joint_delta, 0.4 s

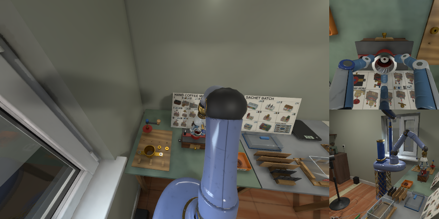R joints -3 27 -15 106 9 49 -71, 498 -74 156, -1 0 -100, 59 81 -1, 51, tips 0 -33 147, 29 17 146, -29 18 146. Torso joints 532. Base. Head 0 42. Camera 24 151 783, 74 0 -67, 0 -100 0

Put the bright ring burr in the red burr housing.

R506531507471508494499485t500519493i478486490m522487491 B500500500 E500499
